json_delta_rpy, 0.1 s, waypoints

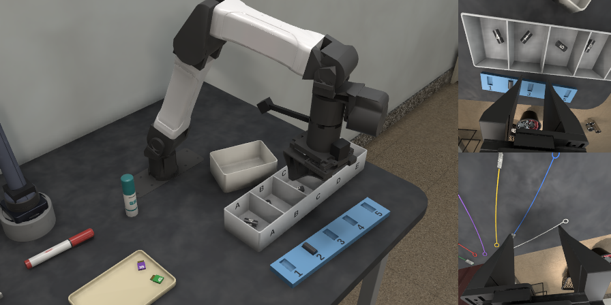R 397 -294 919, 2 4 -100, 7 100 4, 75. L 367 396 920, -2 -1 -100, 9 100 -1, 39. Camera 817 -257 1537, -56 58 -59, 71 70 0

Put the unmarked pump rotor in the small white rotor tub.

{"left": {"position": {"x": 17.0, "y": -12.1, "z": -3.6}, "rotation": {"roll": -0.1, "pitch": -0.1, "yaw": 0.4}, "grip": 0.45}}
